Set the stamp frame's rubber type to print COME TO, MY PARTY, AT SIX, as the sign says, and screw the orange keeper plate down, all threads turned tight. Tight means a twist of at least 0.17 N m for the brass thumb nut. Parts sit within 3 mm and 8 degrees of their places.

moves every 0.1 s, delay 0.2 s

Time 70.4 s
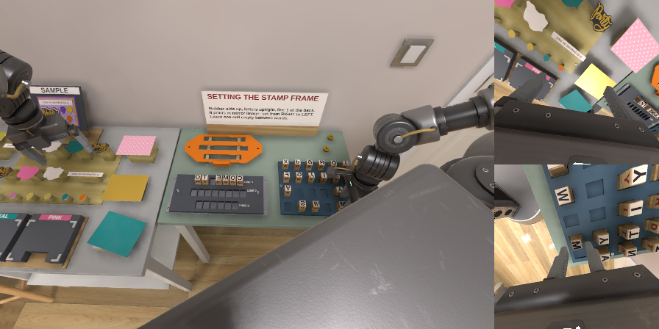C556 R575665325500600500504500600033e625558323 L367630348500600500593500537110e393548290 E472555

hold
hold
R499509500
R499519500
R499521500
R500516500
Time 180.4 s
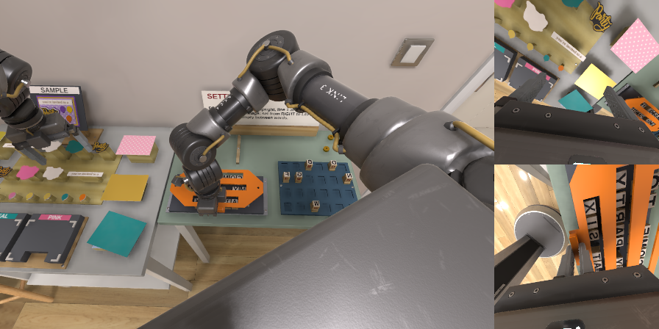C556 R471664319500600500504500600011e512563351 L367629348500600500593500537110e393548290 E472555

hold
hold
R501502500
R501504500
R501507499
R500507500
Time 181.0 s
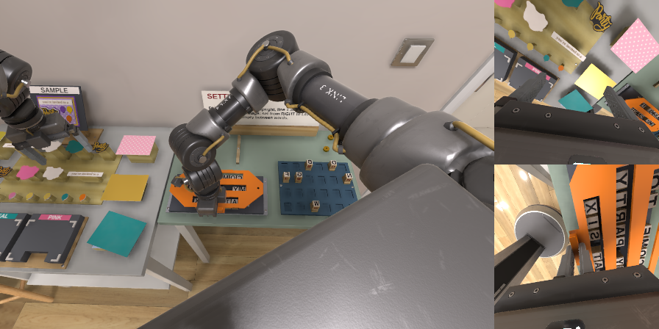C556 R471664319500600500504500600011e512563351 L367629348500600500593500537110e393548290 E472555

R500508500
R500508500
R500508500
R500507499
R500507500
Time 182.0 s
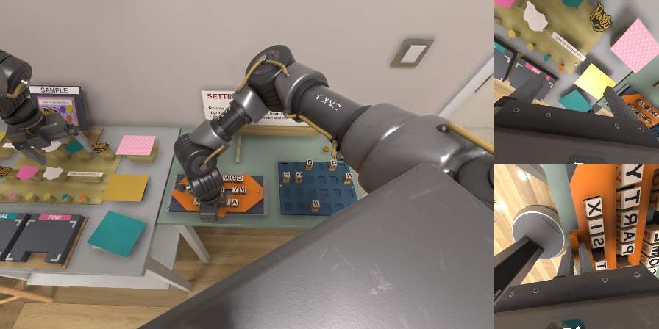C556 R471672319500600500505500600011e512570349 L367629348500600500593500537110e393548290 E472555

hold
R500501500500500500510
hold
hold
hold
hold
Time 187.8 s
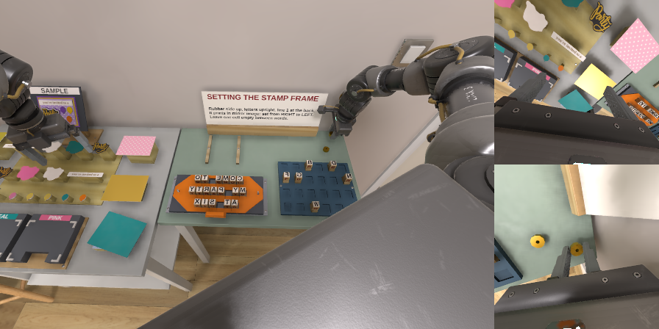C556 R585670404502598522504478597024e600562344 L367630348500600500593500537110e393548290 E472555

R436496472e482498511
R434500472e476499514
R434501472
R436501471
R436500471
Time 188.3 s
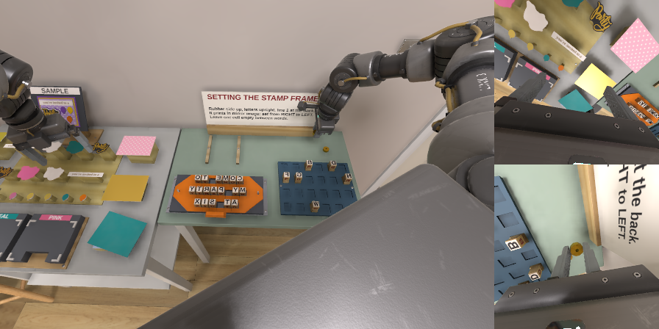C556 R560660394502598522504478597024e597555347 L367630348500600500593500537110e393548290 E472555

R436501471
R435501471
R434501471e442504514
R434500471
R435500471
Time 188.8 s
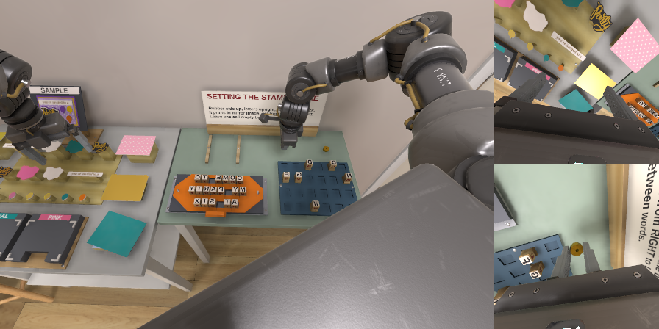C556 R528660380502598522504478597024e576558356 L367629348500600500593500537110e393548291 E472555

R436500471
R436500471
R436500471
R435500471
R435500471
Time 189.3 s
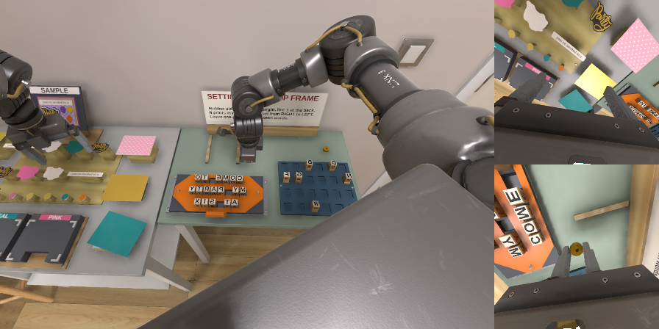C556 R492661365502598522504478598024e539562358 L367630348500600500593500537110e393548290 E472555

R436500471e435504479
R437500472
R435500472
R439501472
R444500475
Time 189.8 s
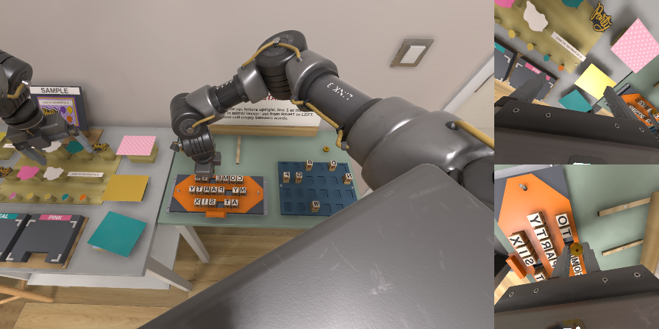C556 R460661351502598521504479598024e507565348 L367630348500600500593500537110e393548291 E472555

R459500481
R475499489
R488500495
R494500497
R497500499
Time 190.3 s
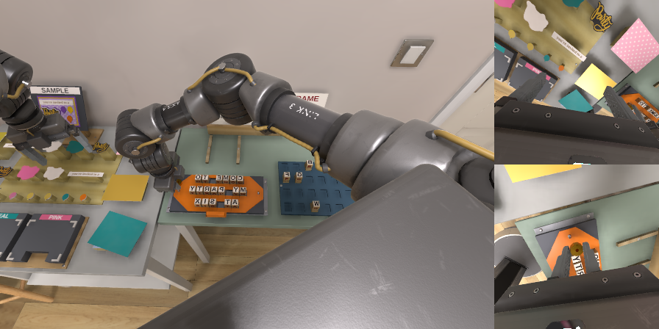C556 R439661343502598522504478598024e491566337 L368630348500600500593500537110e394548291 E472555

R498499499
hold
hold
hold
R500508501
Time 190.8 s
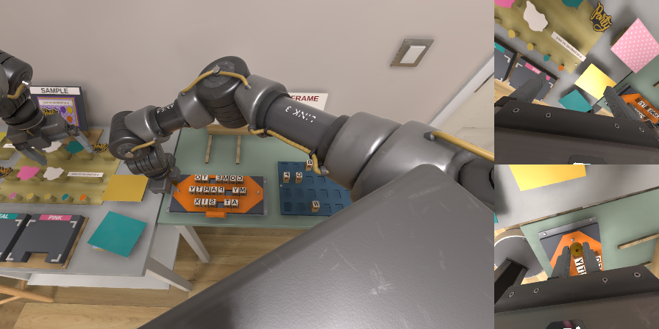C556 R437661342502598522504478598024e489567335 L367630348500600500593500537110e393548291 E472555

R500516501
R500519500
R500515500
R500510500
R501507500
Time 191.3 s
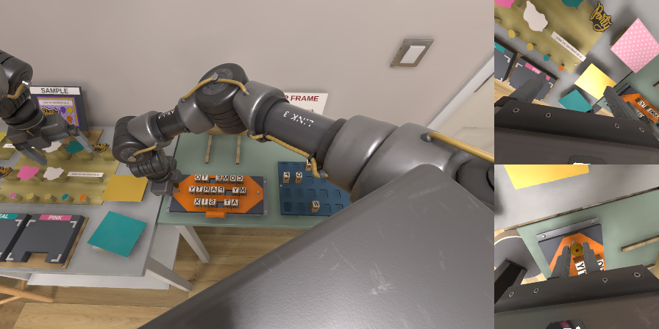C556 R437666342502598522504478598024e488570334 L367630348500600500593500537110e393548291 E472555

R501506500
R500506500
R500505500
R500504499
R500502500
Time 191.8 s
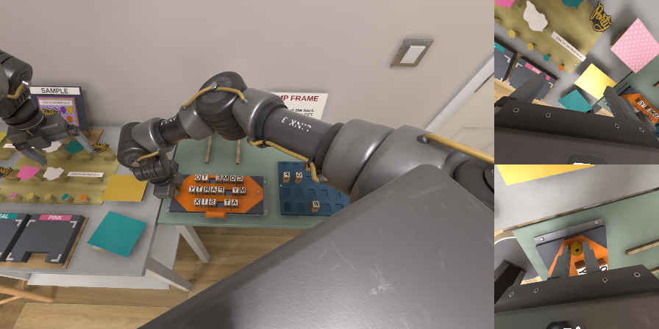C556 R437670342502598522504478598024e488573333 L367630348500600500593500537110e393548291 E472555

R500501500
hold
hold
R500501500500500500510
R500501500500500500507
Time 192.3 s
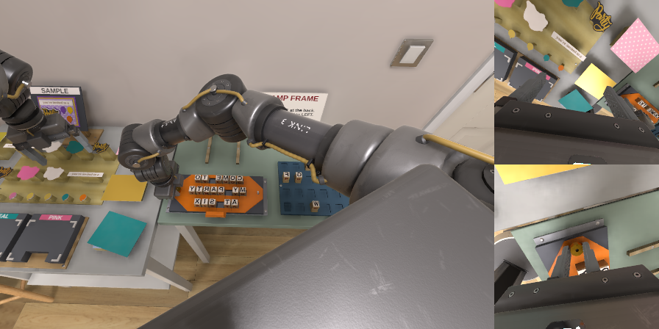C556 R437671342502598521504478598024e488573332 L367630348500600500593500537110e393548291 E472555

hold
hold
hold
hold
R500490500
R503480501500500500505
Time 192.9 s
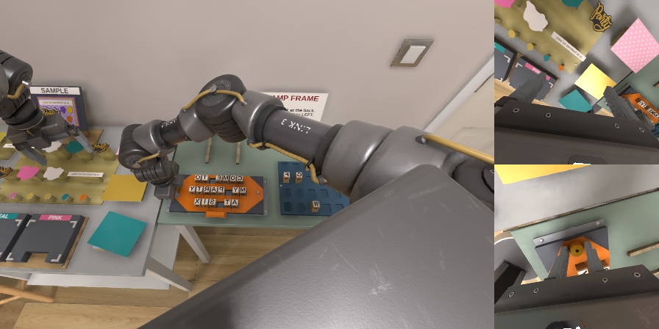C556 R437672342502598521504479598031e488573332 L367630348500600500593500537110e393548291 E472555

R519475507
R539479514
R555487521
R564495523498500500500
R567500524497500500500
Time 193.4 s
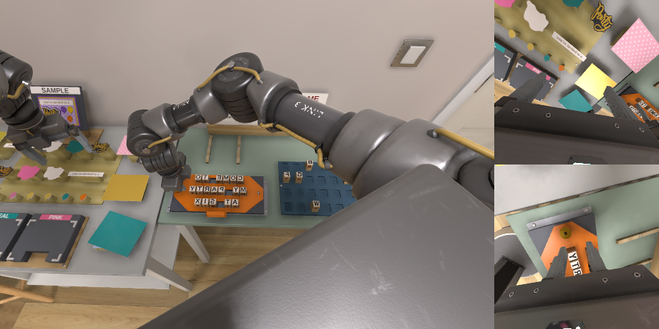C556 R450662346501598522504478598036e501566344 L367630348500600500593500537110e393548291 E472555

R567501524496500500500
R567501523496500500500
R567501523496500500500e568492519
R568501523497500500500e568490514
R567500523496500500500
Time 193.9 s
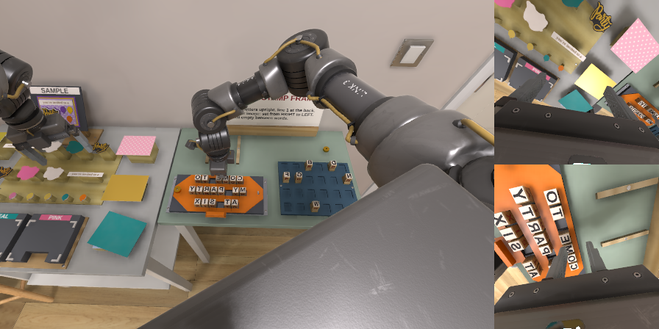C556 R483663358501599516504484599036e534564357 L367630348500600500593500537110e393548291 E472555

R567500523496500500500
R566500524496500500500
R566501523497500500500
R568501524497501500500
R566500523496501500500
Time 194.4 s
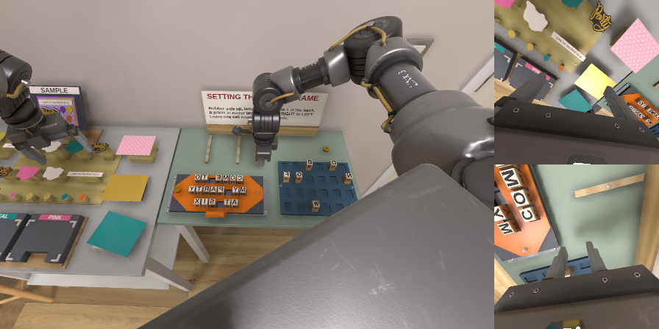C556 R513662367500599510504490599036e561560359 L367629348500600500593500537110e393548290 E472555

R567500524496500500500e549490486
R566500524497500500500
R567501523497500500500
R566500523496500500500
R565502523496500500500
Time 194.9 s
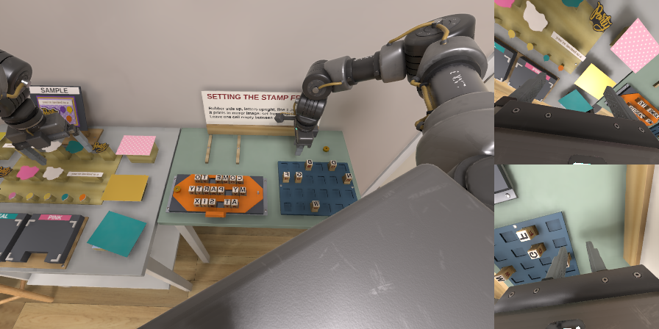C556 R547663379500600505505495600036e587557352 L367629348500600500593500537110e393548290 E472555

R559510521
R549519517
R530521510500500499500
R512517505
R502511501
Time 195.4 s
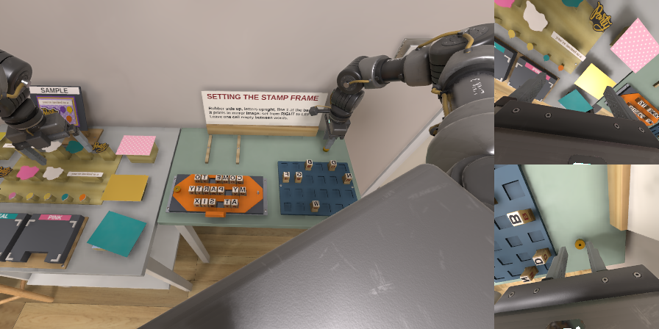C556 R576668388500600500505500600036e598558346 L367629348500600500593500537110e393548290 E472555

R500506500
R500503500
hold
hold
hold
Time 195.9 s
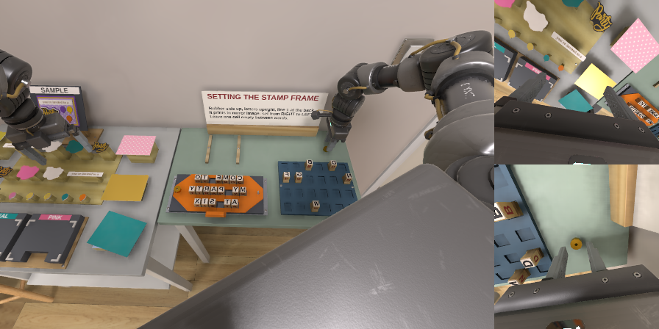C556 R578672389500600500505500600036e597562347 L367629348500600500593500537110e393548291 E472555

hold
R499508499
R499516499
R499518499
R499512500
R500506500
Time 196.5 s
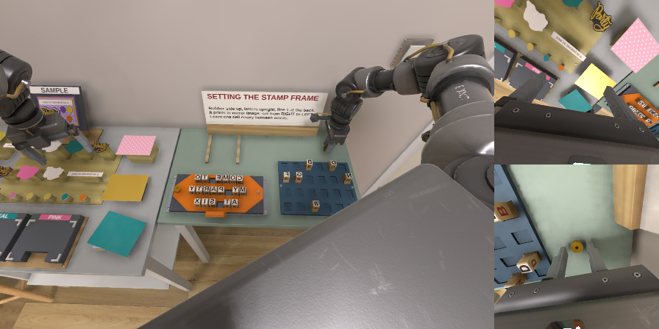C556 R577676389500600500505500600036e596564347 L367629348500600500593500537110e393548291 E472555

hold
hold
R500500499500500500464
R500500500
hold
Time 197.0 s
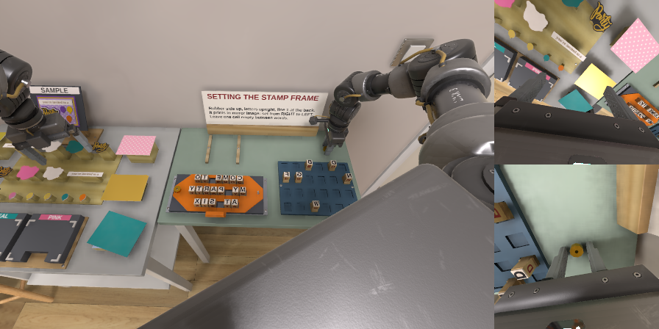C556 R577679389500600500505500600036e594566348 L367629348500600500593500537110e393548291 E472555

hold
hold
hold
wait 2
R500490499 L510504499499501500460
R499478499 L521509498499502500460
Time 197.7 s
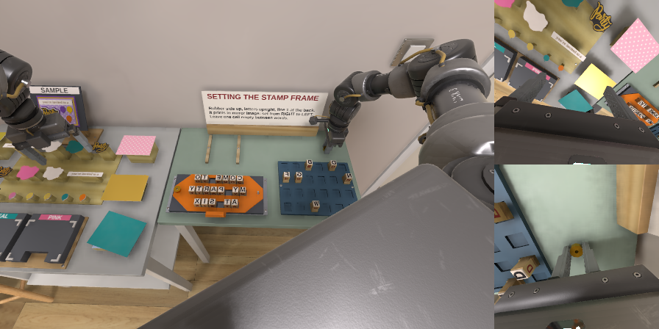C556 R577679389500600500505500600023e594566347 L367629348500600500593500537110e393548290 E472555

R496461498500497500500 L538514496500503499460
R490452492500493500500e515468496 L549517495501503499460
R473461480500482500500 L557519495500504500460
R457481467499470500500 L558521495500504500471
R446496460499463500500 L560523496500504500500
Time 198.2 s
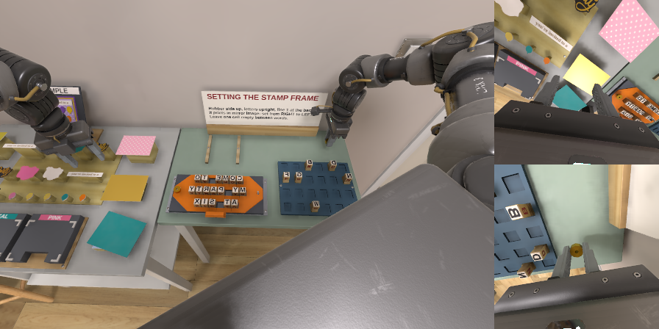C556 R574664387500600501498499600023e599558346 L383636346500600500594500533055e388548288 E472555

R444501459499462500500 L559523497500504499500e513510508
R443501459500462500500 L559522496500505499500
R444501458500462500500 L558521495500504499500
R444500458499462500500 L559522494500504499500
R444500458499462500500 L558523495500504500500
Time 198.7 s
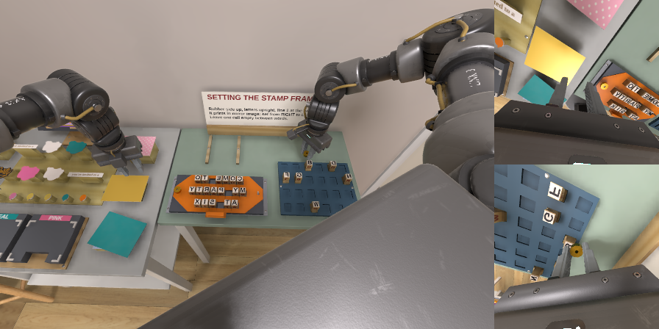C556 R545662366500600501435500576023e590554351 L415648344500600500597500526034e395555291 E472555

R444501460499462500500e449503516 L548530496500504500500
R445501460500464500500e442503514 L536535498500504500500
R447501461500470500500e440504511 L520532498500503500500
R453500464500479500500e446504507 L507521499
R465500474499489501500 L500511499500501499500
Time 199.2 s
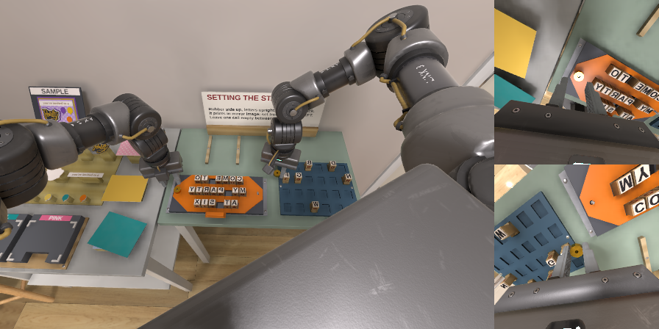C556 R520662348500600500404500528023e570556357 L436662342500600499598500520034e407564295 E472555

R478500484 L500506500
R491500493
R495500496
R498500498 L500500500
R498500498
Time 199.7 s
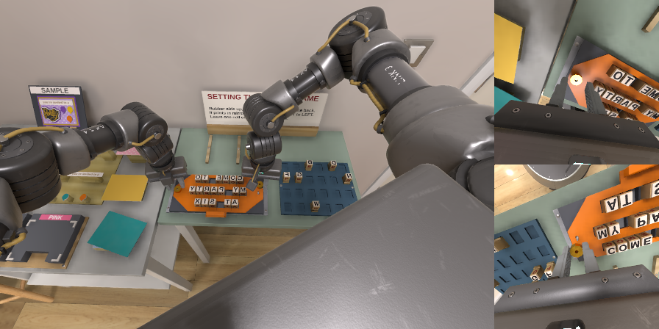C556 R507662339500600500401500514023e553557360 L437666342501600499598499519034e410568295 E472555

hold
hold
hold
hold
R500508500500498500500 L500505500500478501500
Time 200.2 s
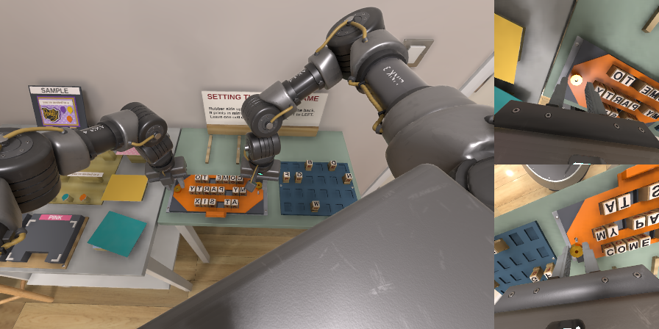C556 R506662339500600500401500514023e552558360 L437666342501600499598499519034e410568295 E472555

R500516500500496500500 L500510499500459501500
R500518500 L500513499500464500500
R500514500501499500500 L500511500e503508499
R500511500 L500509500
R500507500 L501506500
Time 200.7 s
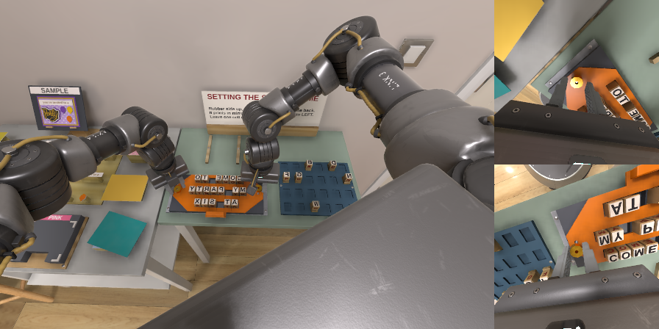C556 R506668339500600500401500511023e551561359 L437670341500600499583500556034e411573294 E472555

R500505500 L500504500
R500505499 L500501500500500500466
R500506500
R500505500
R500503500
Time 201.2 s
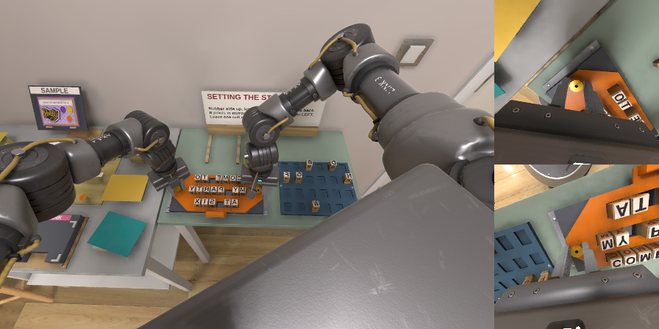C556 R506671338500600500401500511023e551564359 L437672341500600499583500556024e412574294 E472555

hold
hold
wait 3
R500500500500524500500 L501500501501524500500
R500500500500548500500 L500500501501548500500
R500500500500561500500e506507499 L501500501501562500500e503484505
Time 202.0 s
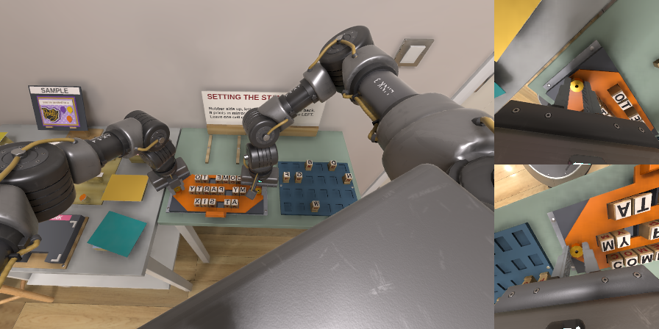C556 R506672339500600500402500521023e551566359 L437672341500600499588500548023e413574294 E472555

R500500500500562500500 L501500501501563500500
R500500500500563500500 L501500501501564500500
R500500500500563500500 L501500501501564500500e501493502
R501500500500563500500 L501500501501564500500e499497500
R501500500500563500500 L502500500500564500500e500500499
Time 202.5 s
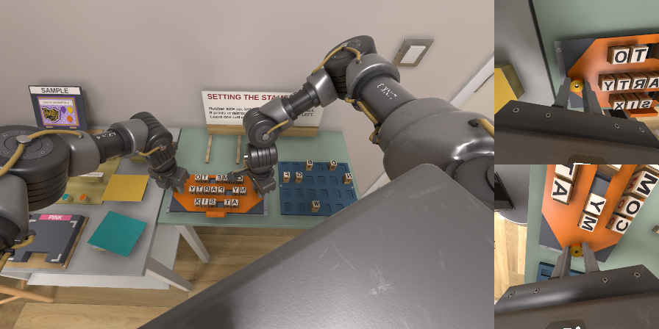C556 R506672339500600500461500592023e553569358 L437672341500600500589500455023e414568296 E472555

R501500500500563500500 L502500500500564500500e500501499
R501500500500563500500 L502500500500564500500e500502500
R501500500500564500500 L502500500500564500500e500500500
R500500499500563500500 L502500500500564499500e499500500
R500500499500564500500 L502500499500564500500e500501501
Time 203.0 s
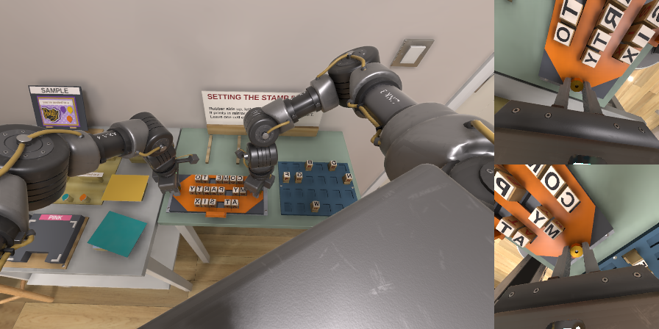C556 R506672339500600500562500578023e557573357 L437672342499600500503500400023e414568296 E472555

R500500499500563500500 L502500499500564500500e500500500
R500500499500563500500 L502500499500564500500e500498500
R500500499500564500500 L502500499500565500500e500499500
R500500499500563500500 L502500499499564500500e501501499
R500500499500563500500 L502500498499563500500e501503500
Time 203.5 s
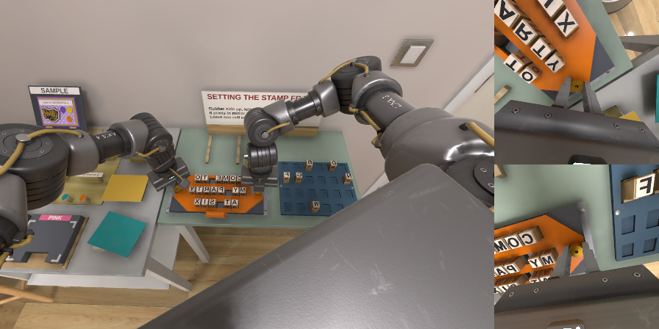C556 R506672338500600500598500481023e559577355 L437672342500600501413500451023e414567296 E472555

R500500499500563500500e498497501 L501500498500563500500e499500500
R500500499500562500500 L501500498500563500500e500499501
R500500499500563500500 L501500498499564501500e502499499
R500500499500564500500e499500500 L501500498500564501500e501501500
R500500500500564500500e497496501 L501500499500564501500e501500500
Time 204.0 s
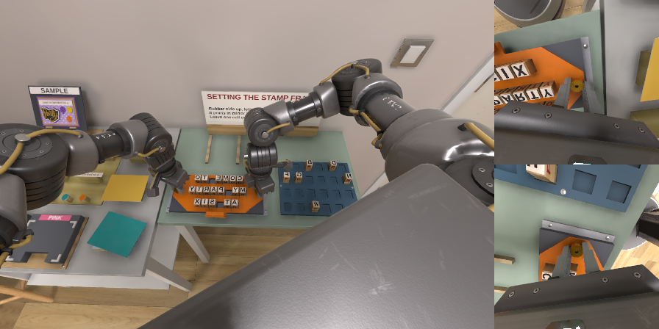C556 R506672338500600500519500402023e559579354 L437672342500600500422500563023e414567296 E472555

R500500500500563500500 L500500499500564501500e501501500
R500500500500563500500 L500500499500564501500
R500500500500559500500 L500500499500559501500e503493502
R500500500500539500500 L500500499500539501500
R500500500500517500500 L500500500500516500500
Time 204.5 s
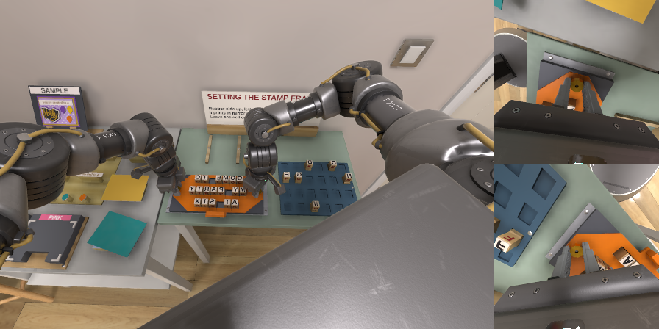C556 R506672339500600500423500437023e560580354 L437672342500600500519500598023e415566296 E472555

hold
hold
hold
R500500500500500500510 L500500500500500500510
R500500500500500500509 L500500500500500500508
hold
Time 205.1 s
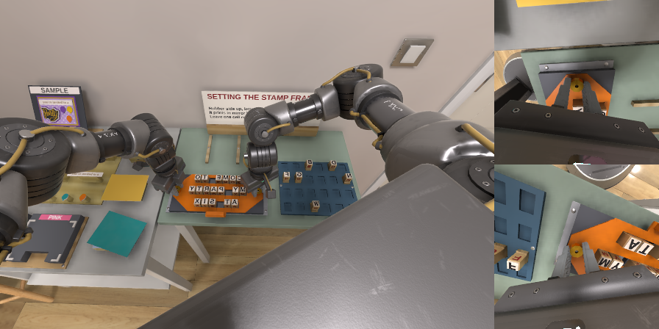C556 R506672339500600500414500449023e560581354 L437672342500600500532500595023e415565297 E472555

hold
hold
hold
R500499500500487500500 L500500499500487500500
R500500500500464500500 L500500500500464500500
R500500500500445500500e495491503 L499500500500446500500
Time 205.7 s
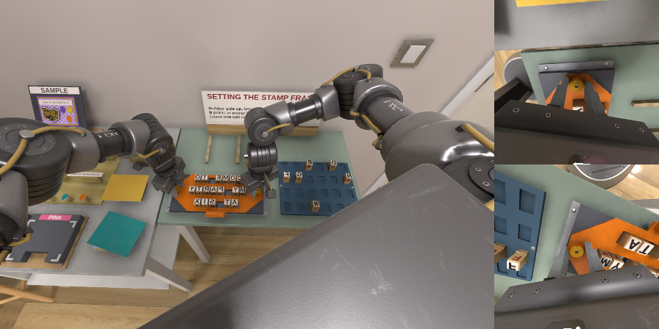C556 R506672339500600500415500448032e560581354 L437672342500600500531500595031e415565297 E472555

R500500499500437500500 L499500500500438500500
R500499499500437500500 L500500500500438500500
R500500499500438500500 L500500499500437500500
R500500500500437500500e494491503 L501499499500437500500
R500500500500437500500 L500500500500437501500
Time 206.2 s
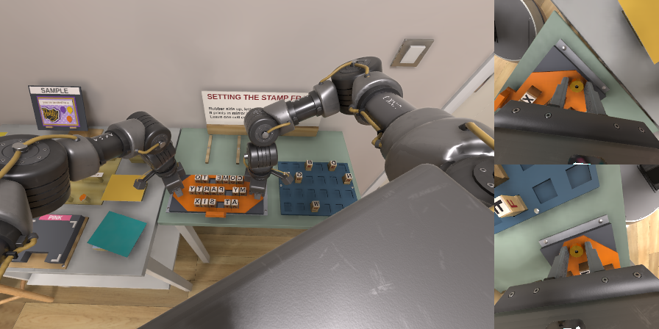C556 R506672338500600500503500400032e559577355 L437672342500600500434500575031e412573294 E472555

R500499501500437500500 L500500500500437500500
R500500500500437500500 L500500500500437500500
R500500500500437500500e494490503 L499500500500438500500
R500500499500437500500 L500500500500437500500
R500499500500437500500 L500500500500437500500
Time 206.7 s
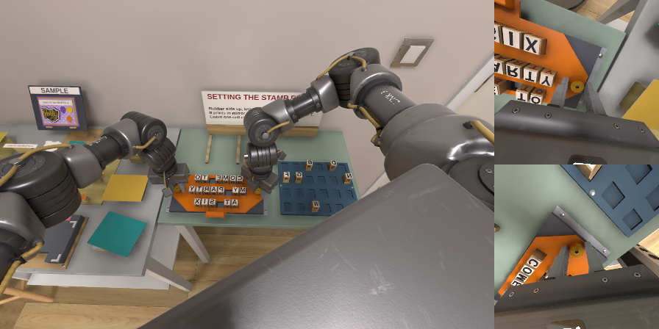C556 R506672339500600500590500456032e556573357 L437672342500600500403500476031e412580292 E472555

R500500500500437500500 L500500499500437500500
R500500500500437500500e493491502 L500500500500438500500
R500500500500437500500 L500500500500437500500
R500499500500437500500 L501500500500437500500
R500500499500436500500 L501500499500437500500
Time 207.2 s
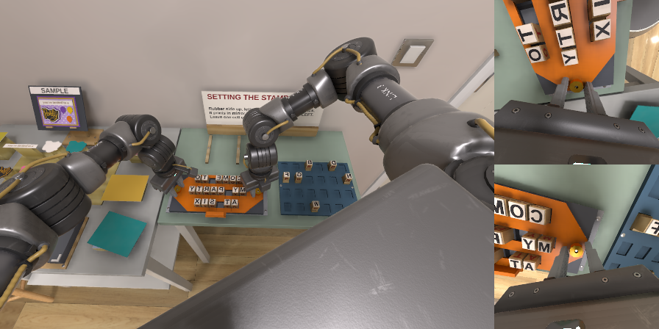C556 R506673339500600500587500550032e554570358 L437672342500600500465500406031e412584290 E472555

R500500499500437500500e492490502 L500500500500437500500
R500500499500437500500 L500500500500437500500
R500499501500437500500e498496501 L500500500500437500500
R500500500499437500500 L500500500500437500500
R500500500499437500500 L500500500500437500500
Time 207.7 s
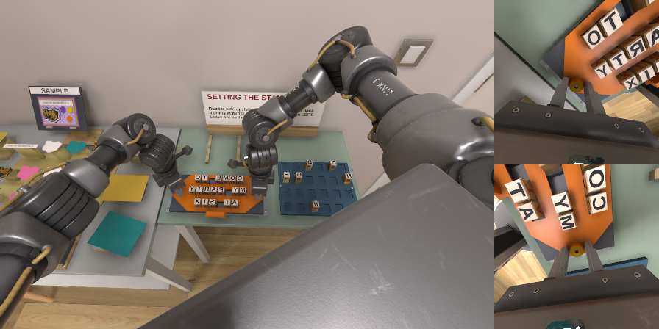C556 R506673338500600500497500600032e550565359 L437672342500600500567500426031e414589289 E472555

R500499500500437500500e501500500 L500500499500437500500
R500499500500437500500 L500500499500437500500
R500500499500437500500 L500500500500437500500e501504497
R500500500500449500468 L500500500500450500469
R500500500500473500500 L499499500500473500500
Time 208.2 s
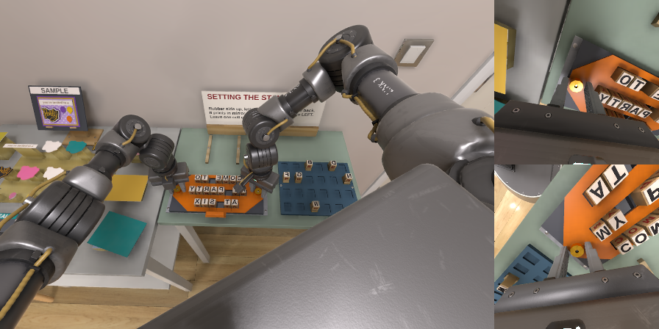C556 R506672339500600500410500544032e550565359 L437672341500600500597500525031e415593287 E472555

hold
L501500500
hold
hold
R500500500500513500500 L501500500500513500500
R500500500500536500500 L501500500500536500500
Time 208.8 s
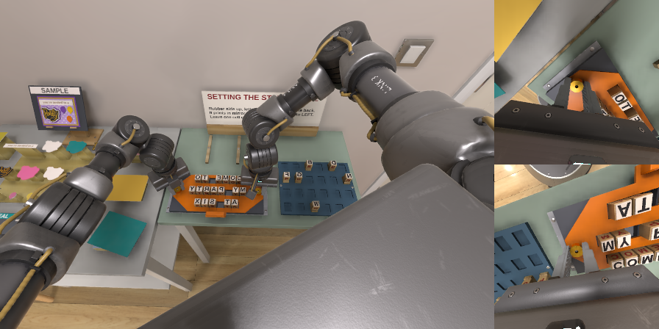C556 R506672339500600500401500510022e549563359 L437672342500600500583500556023e416594287 E472555

R500500500500555500500 L501500500500555500500
R500500500500562500500 L501500500500563500500
R500500500500563500500 L501500500500564500500
R500500500500563500500 L501500500500564500500
R500500500500563500500 L501500500500563500500
